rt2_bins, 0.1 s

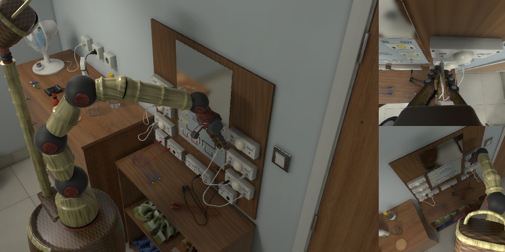R 609 -240 432, 43 -7 -90, 3 -100 9, 10. Base. Camera -300 -1181 1513, 49 63 -60, 79 -62 0

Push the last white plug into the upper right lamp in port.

0 130 128 128 128 127 128 255 128 128 128
